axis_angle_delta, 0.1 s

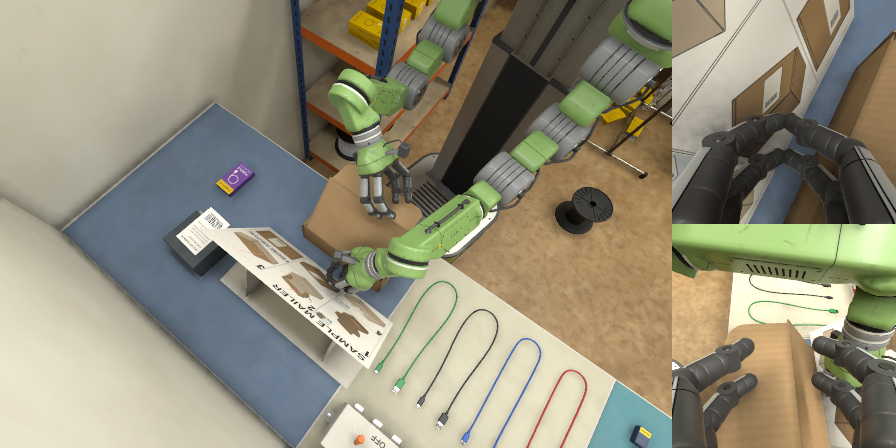R 559 80 1031, 11 73 -67, 95 14 30, 50, tips 18 -33 146, 18 33 146, -18 34 146, -18 -34 146. L 725 90 879, 33 -41 -85, -79 -62 0, 0, tips 19 5 147, 18 -6 147, -18 -6 147, -18 5 146. Base. Camera 909 271 1763, -28 -30 -91, -76 65 2

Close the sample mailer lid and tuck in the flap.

right position: -0.4 -0.1 -2.4; rotation: 0.36 -0.93 0.00 2.9; gripper: 5.1; thumb: 0.1 -0.1 0.0; index: 0.0 0.0 0.0; middle: 0.0 0.0 0.0; ring: 0.0 0.0 0.0
left position: 0.0 0.0 -0.1; rotation: 0.09 -0.95 0.29 0.2; thumb: 0.0 -0.5 -0.1; index: 0.0 0.7 -0.2; middle: 0.0 0.6 -0.2; ring: 0.0 -0.6 -0.2
base: 0.0 0.0 0.0
